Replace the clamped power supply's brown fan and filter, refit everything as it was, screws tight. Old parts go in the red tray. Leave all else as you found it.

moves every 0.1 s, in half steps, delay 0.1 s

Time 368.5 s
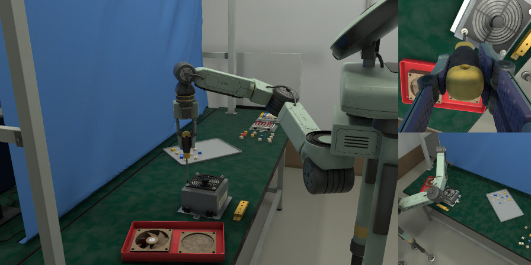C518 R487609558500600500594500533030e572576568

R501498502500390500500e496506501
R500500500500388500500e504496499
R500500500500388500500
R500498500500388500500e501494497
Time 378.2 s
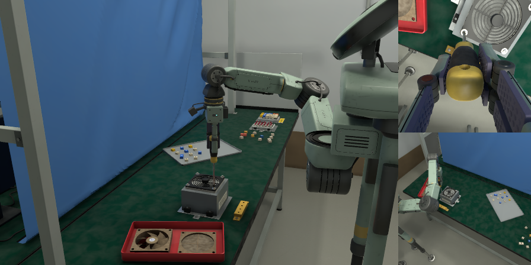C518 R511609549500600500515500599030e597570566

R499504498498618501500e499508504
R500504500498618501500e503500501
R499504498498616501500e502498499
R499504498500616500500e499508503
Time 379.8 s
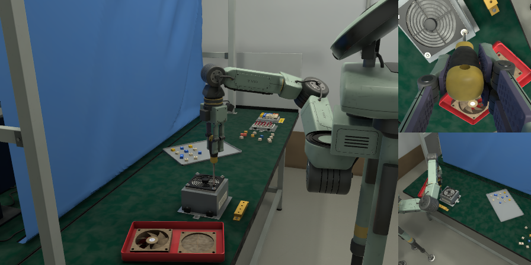C518 R511609548500600501560500420030e596570567

R499492503500452500500
R501494502500406500500
R502498499500384500500e489528512
R500500500500380500500e499506503
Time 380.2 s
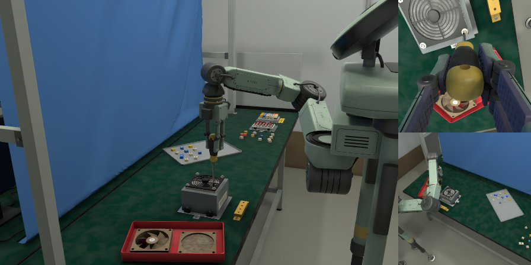C518 R510608549500600500590500456030e594576569

R500500500500382500500e500500500
R500500500500380500500e502498499
R501500502500382500500e500502500
R503498501500380500500e499506503
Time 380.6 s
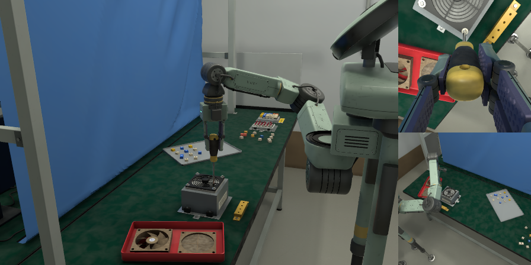C518 R510608549500600500591500542030e594576569

R500498500500382500500e502498499
R500500500500378500500e503492497
R500500500500380500500e502500499
R500500500501382502500e500500500
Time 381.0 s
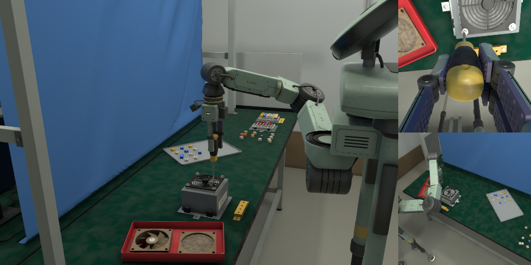C518 R511608549500600500525500597030e594576569

R498500501500380500500e498502501
R498498501500380500500e496502501
R498500501500382500500e500498500
R500500500500380500500e503492497
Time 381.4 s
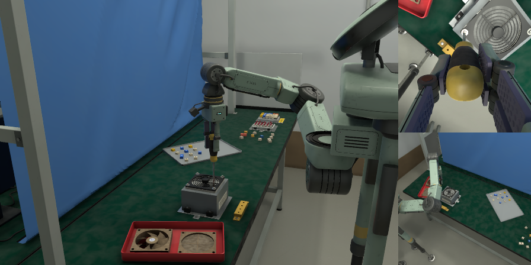C518 R510608549500600500442500581030e594576569

R500500500500378500500e498502501
R500498500500382500500e498502501
R500500500500382500500e500498500
R499500498500378500500e498500501
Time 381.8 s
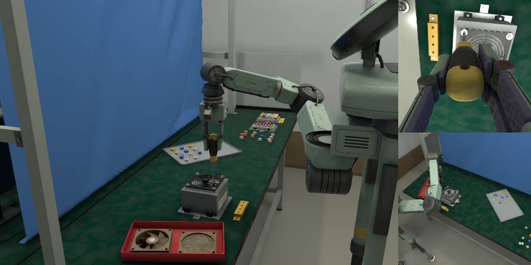C518 R510608549500600500400500506030e594575569

R499500498500380500500e499496498
R500500500500388500500e497508503
R500504500500428500500e499508503
R500510500500482500500e506496498
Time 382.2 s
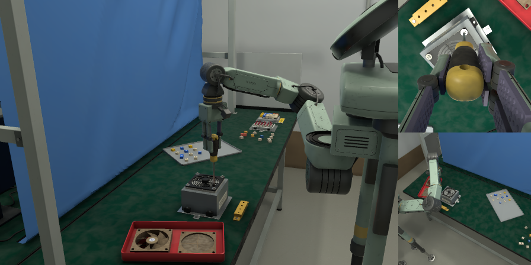C518 R510608549500600500428500430030e593577569

R500510500500546500500e515474489
R500504500500594500500e519458481
R500504500500616500500e511474488
R500504500500622500500e503496497
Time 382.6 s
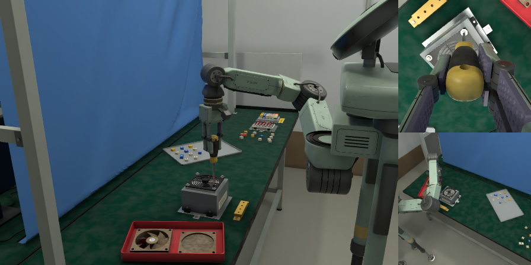C518 R510609549500600500407500464030e596570567

R501504502498622501500e502502499
R501504502498622501500e501504502
R500504500498622501500e502498499
R500504500500620500500e503494497
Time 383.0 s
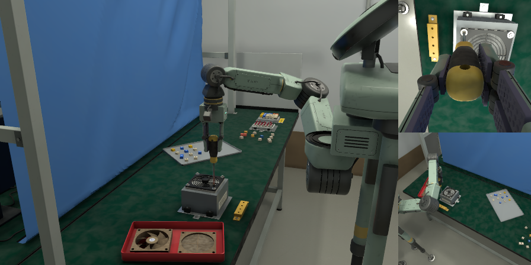C518 R510609549500600500413500550030e596570566

R500504500498622501500e503504501
R500504500498624501500e499510504
R500504500498620501500e501504502
R499504498498622501500e503502501
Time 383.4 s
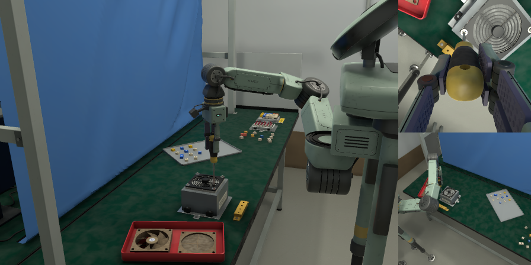C518 R511610549500600500484500599030e596570566

R499504498498622501500e499508504
R499504498498624501500e501506502
R499504498498622501500e503504501
R499504498498620501500e499508504
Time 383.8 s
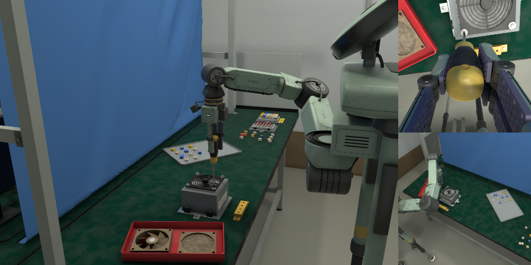C518 R511610549500600501567500574030e596570566

R499504498498620501500e499508504
R498504501498622501500e500502500
R498504501498624501500e499506503
R498504501500620500500e502498499
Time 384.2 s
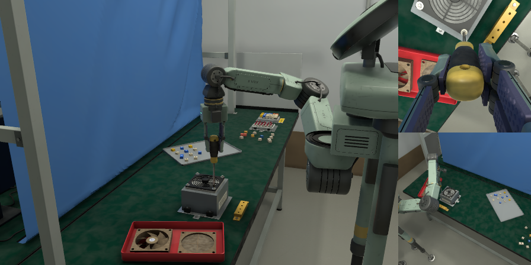C518 R511610549500600500600500495030e596571567

R497504499500620500500e504496499
R500504500501616502500e503496497
R500504500501572502500
hold
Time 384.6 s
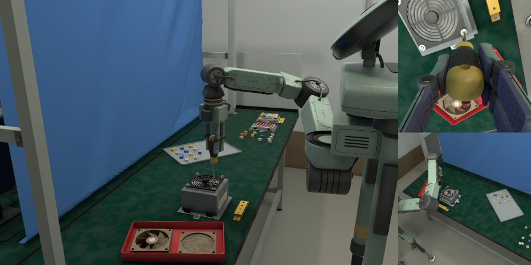C518 R511610548500600501564500423030e597569566

R498504501500506500500
hold
hold
R500498500
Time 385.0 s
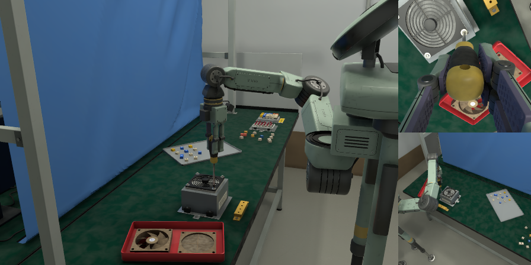C518 R510610548500600500560500420030e596568566

R500492500500492500500
R500490500500450500500
R500494500500406500500e485548524
R501500502500386500500e484546522
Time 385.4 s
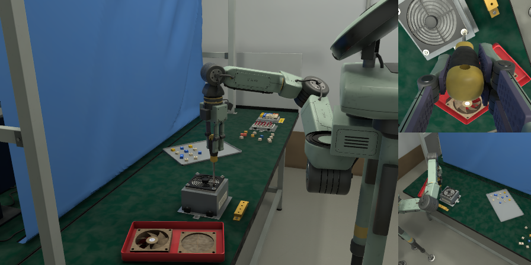C518 R511608548500600500578500437030e595573568

R501502502500380500500e491526511
R500500500500380500500e500500500
R500500500500380500500e503492497
R501498502500382500500e502498499
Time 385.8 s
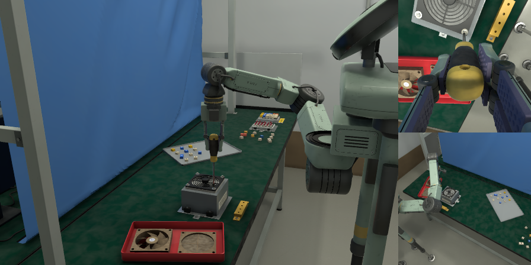C518 R511608549500600500598500520030e594575569

R501498502500380500500e502500499
R500500500500378500500e500502500
R500500500500380500500e498502501
R500500500500382500500e500498500
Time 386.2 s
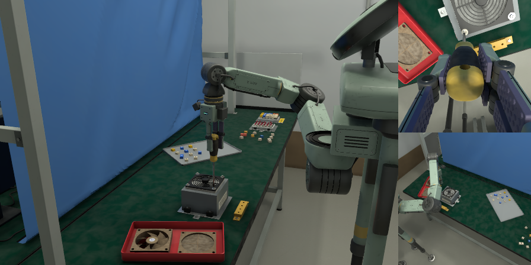C518 R511608549500600500545500589030e594576569

R500500500500382500500e501494497
R500500500500378500500e498502501
R498498501500382500500e498502501
R498498501500380500500e500500500
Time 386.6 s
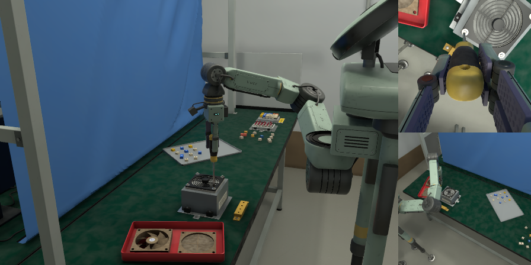C518 R510608549500600500461500592030e594576569

R500500500500378500500e498502501
R500500500500380500500e502496499
R500500500500382500500e498500501
R500500500500382500500e496504501
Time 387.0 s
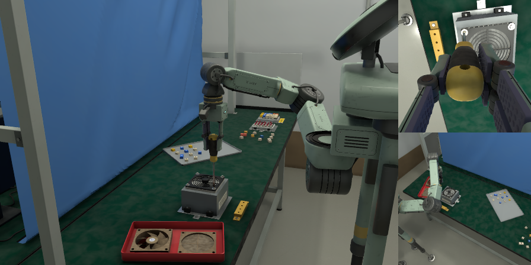C518 R510608549500600500404500527030e594576569

R499500498500380500500e499498498
R499498498500382500500e501492497
R500500500500392500500e500498500
R500506500500430500500
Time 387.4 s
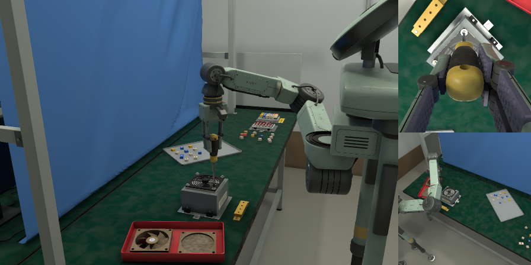C518 R510608549500600500418500443030e593575569

R500512500500482500500
R500508500500544500500e512480492
R500504500500594500500e516466484
R500504500500618500500e514468485
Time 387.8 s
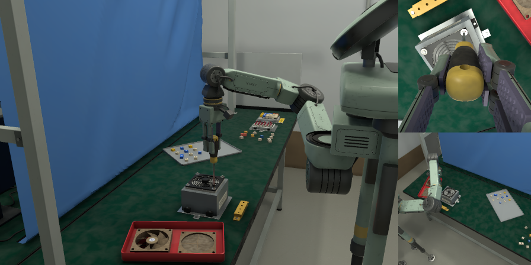C518 R510610549500600500416500445030e595573568

R500504500499620498500e506486494
R501504502500622500500e503494497
R501504502500622500500e503496497
R500504500498620501500e503502501
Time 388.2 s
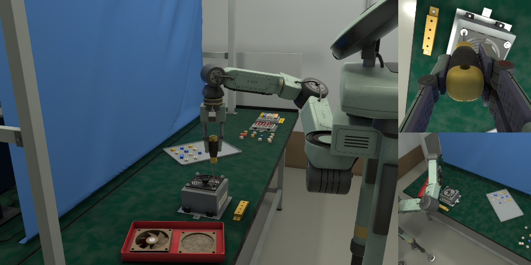C518 R510610549500600500404500530030e596570566

R500504500498622501500e499508504
R500504500498620501500e501504502
R500504500498620501500e503504501
R499504498498620501500e499510504
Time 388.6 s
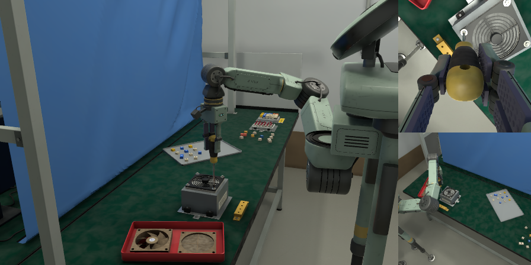C518 R511610549500600500463500593030e597570566

R499504498498622501500e501506502
R499504498498620501500e502500499
R499504498498620501500e501508504
R499504498498620501500e502500499
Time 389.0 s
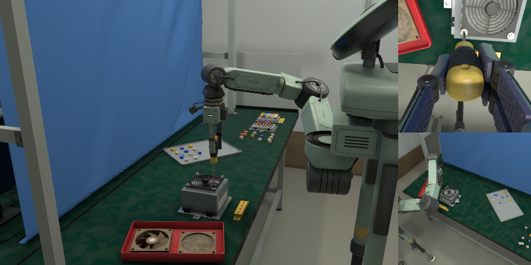C518 R511610549500600501549499587030e596571567

R500504500498620501500e502498499
R499504498498622501500e501504502
R497504499500620500500e499504503
R497504499500622500500e500500500
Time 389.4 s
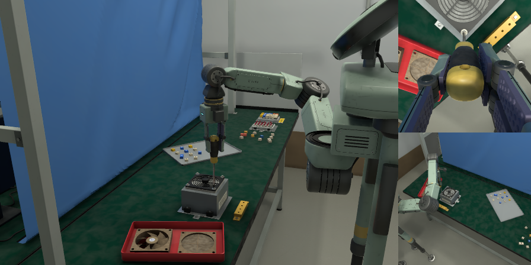C518 R511610549500600501598500518030e596570566

R498504501498622501500e499508504
R498504501499622503500e501504502
R498504501500612500500e502500499
R498504501500574500500
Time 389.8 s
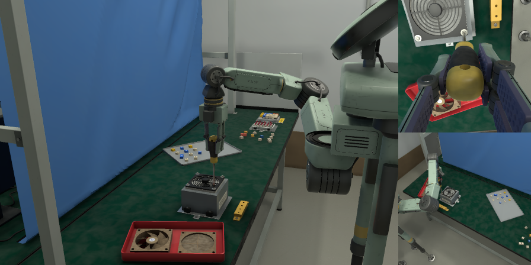C518 R511610548500600500575500434030e596570566

Re501504502
hold
R500504500
R500502500
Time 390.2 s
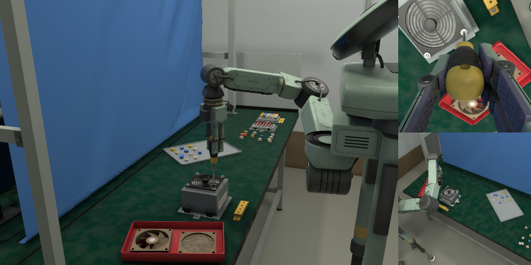C518 R510610548500600500560500420030e596570566

R500498500
R500492500500494500500
R500490500500452500500
R500494500500406500500
R501500502500384500500e489534516
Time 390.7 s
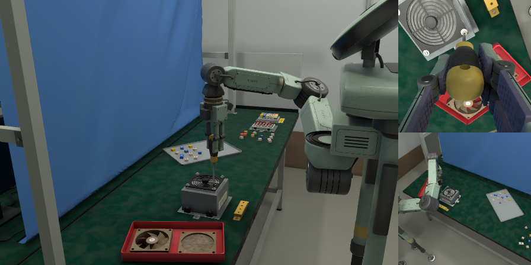C518 R511608548500600500578500437030e595574568

R500502500500380500500e494518508
R500500500500380500500e501506502
R500498500500382500500e503494497
R501498502500380500500e501504502
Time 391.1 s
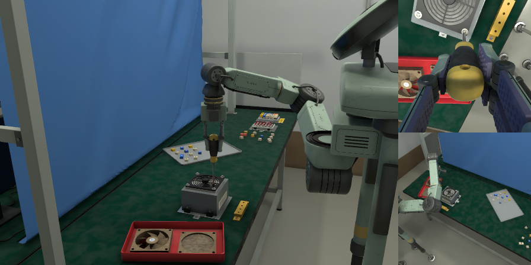C518 R511609549500600500598500521030e594575569

R501500502500382500500e501504502
R500500500500382500500e504496499
R500500500500378500500e499496498
R500498500500382500500e500500500
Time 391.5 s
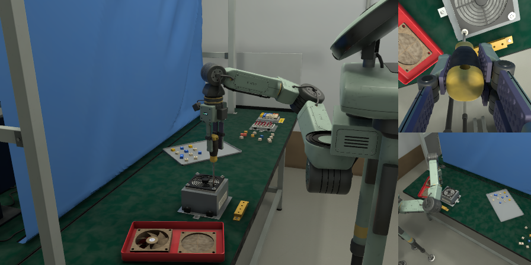C518 R511609549500600500546500589030e594576569

R501500502500382500500e500502500
R500500500500380500500e501504502
R500500500500380500500e498500501
R498498501500380500500e501492497
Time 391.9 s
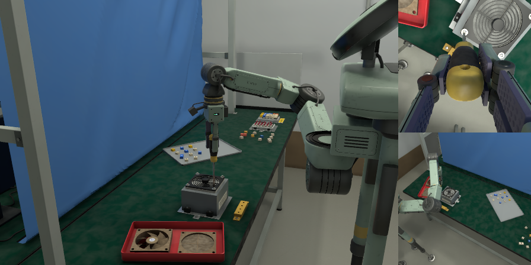C518 R511609549500600500460500592030e594576569

R498500501500382500500e496504501
R500500500500382500500e498502501
R499500498500378500500e499496498
R499498498500380500500e500498500
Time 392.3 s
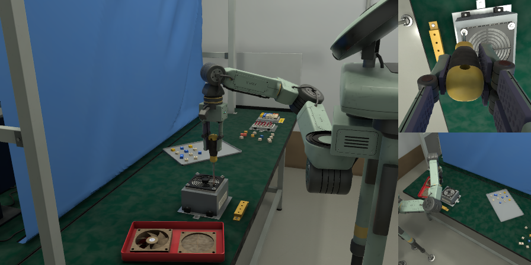C518 R510609549500600500404500527030e594576569

R500500500500380500500e500498500
R500500500500380500500e498500501
R500500500500388500500e498502501
R499506498500428500500
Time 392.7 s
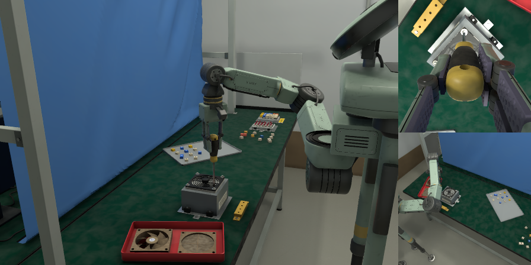C518 R510609549500600500418500443030e593576569

R500510500500482500500
R500508500500544500500
R500504500500592500500
R500504500500614500500e517462482
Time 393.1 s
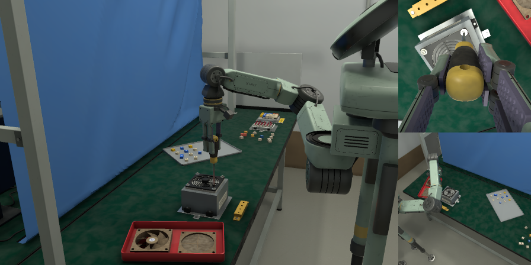C518 R510610549500600500416500445030e595573568

R501504502500618500500e508486493
R501504502500618500500e504490494
R500504500500618500500e503494497
R500504500500618500500e501506502
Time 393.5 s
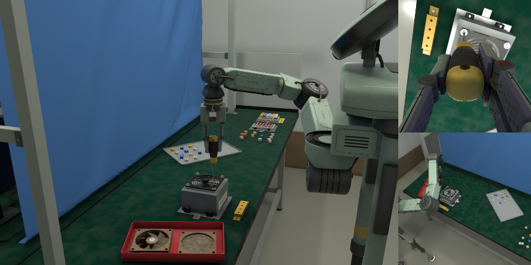C518 R510610549500600500404500529030e596570566

R500504500498616501500e501506502
R501504502498618501500e503502501
R502504499498620501500e499508504
R500504500498618501500e502500499
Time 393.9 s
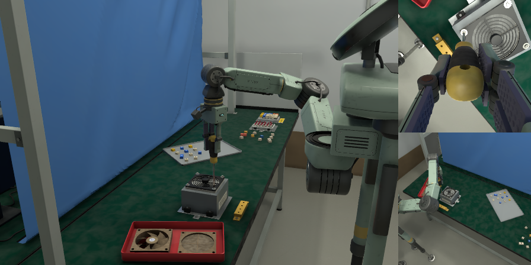C518 R511610549500600500459500591030e596571567

R500504500498620501500e502500499
R499504498498620501500e499506503
R499504498500620500500e499504503
R499504498498618501500e500500500
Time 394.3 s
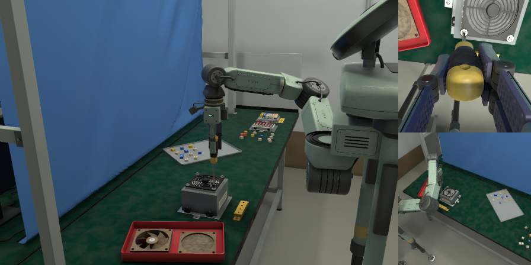C518 R511610549500600501544499590030e596570567

R499504498498620501500e499508504
R499504498498616501500e502500499
R497504499498614501500e502500499
R498504501498598501500e502500499
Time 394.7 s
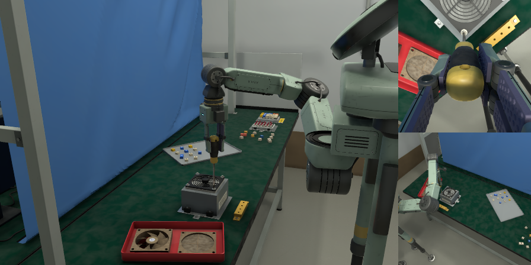C518 R511610549500600501597500524030e597570566

R498504501498576501500e497510505
R500504500501566502500e501506504
R499504498501566502500e499508504
R498504501500566500500e499508504
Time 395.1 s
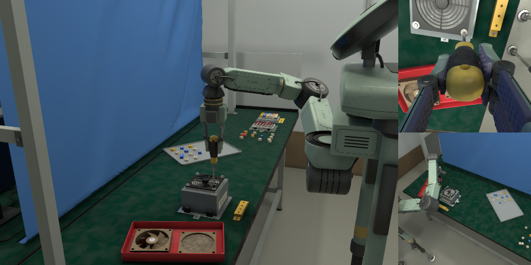C518 R511610548500600501595500468030e596570567

R498504501498566501500
R498504501498566501500e505494496
R498504501501562502500e501506502
R498504501500538500500
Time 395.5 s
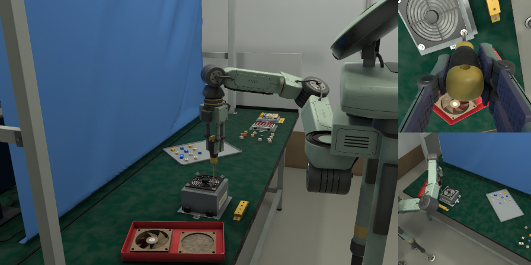C518 R511610548500600500569500427030e596570566

hold
hold
R500498500501502502500
R500492500500494500500
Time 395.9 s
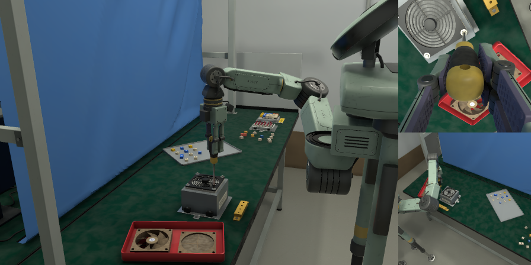C518 R511610548500600500561500420030e596570566

R500490500500454500500e489524512
R500496500500412500500
R501500502500392500500e491526511
R500500500500390500500e495508504
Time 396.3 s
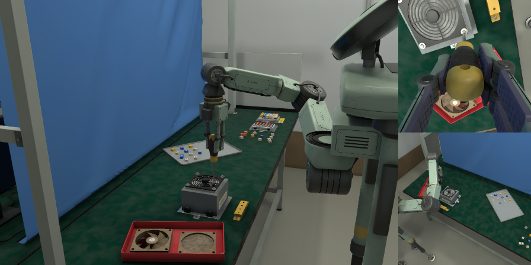C518 R510609548500600500588500453030e594575569

R500498500500390500500e501502502
R501500502500390500500e502498499
R501500502500388500500e501504502
R500498500500390500500e502500499
